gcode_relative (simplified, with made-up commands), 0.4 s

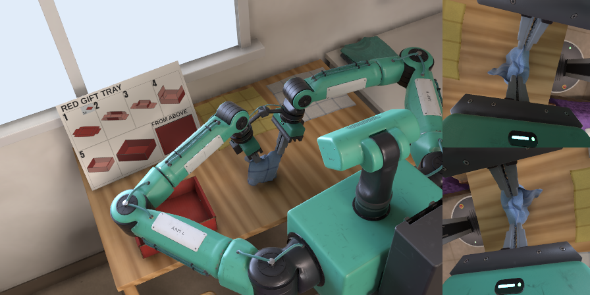R 487 -58 882, 2 30 -95, 99 -13 -1, 4. L 500 21 882, -4 -29 -95, -99 12 1, 2. Base. Camera -402 554 2040, 63 -29 -72, -51 -86 -9

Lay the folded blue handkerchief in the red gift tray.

T1 G91 G1 X44.4 Y34.7 Z33.9 A0.0 B0.0 C0.0 S5.1
T2 G91 G1 X43.9 Y35.8 Z33.6 A0.0 B0.0 C0.0 S0.0
